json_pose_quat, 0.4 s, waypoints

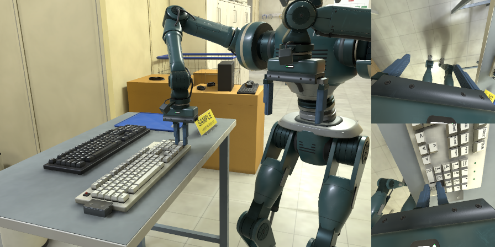R 408 -270 44, 1 1 -100, 39 -92 0, 17. L 489 170 228, 0 0 -100, 0 -100 0, 110. Base. Camera 1171 508 419, -68 -68 -28, -70 72 -3
{"right": {"position": [0.408, -0.270, 0.044], "rotation": [0.002, -0.980, -0.200, -0.004], "gripper": 0.017}, "left": {"position": [0.489, 0.170, 0.228], "rotation": [0.000, 1.000, 0.001, 0.000], "gripper": 0.110}, "base": [0.000, 0.000, 0.000]}

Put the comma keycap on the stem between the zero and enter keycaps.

{"right": {"position": [0.408, -0.270, 0.040], "gripper": 0.014}}
